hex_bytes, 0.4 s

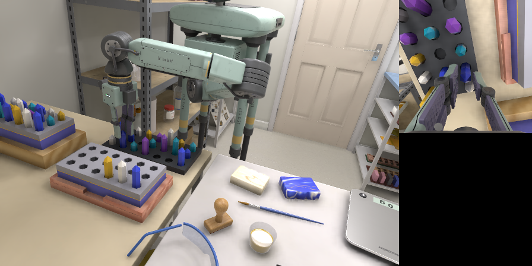R -198 396 725, 0 100 0, -57 0 -82, 25. Base. Camera 1370, 4 47 88, 100 -9 0

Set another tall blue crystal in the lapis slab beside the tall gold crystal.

8018018787F8808811E52800800800
